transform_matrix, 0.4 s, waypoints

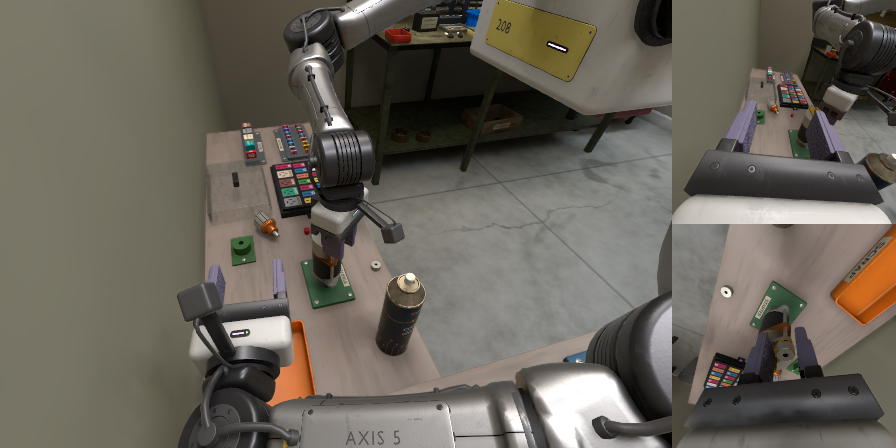R 420 94 171, 0 0 -100, 73 68 0, 28. L 571 209 268, -12 -99 0, -99 12 0, 62. Base. Camera 542 468 591, -21 -69 -69, -96 27 3
right matrix: -0.679 0.734 0.001 0.420 0.734 0.679 0.000 0.094 -0.001 0.001 -1.000 0.171; gripper: 0.028
left matrix: 0.003 -0.993 -0.122 0.571 -0.002 0.122 -0.993 0.209 1.000 0.004 -0.001 0.268; gripper: 0.062
base: 0.000 0.000 0.000

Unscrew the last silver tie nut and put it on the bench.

right matrix: 0.209 0.978 0.001 0.432 0.978 -0.209 0.000 0.096 0.000 0.001 -1.000 0.171
left matrix: 0.003 -0.993 -0.122 0.571 -0.002 0.122 -0.993 0.210 1.000 0.004 -0.002 0.268
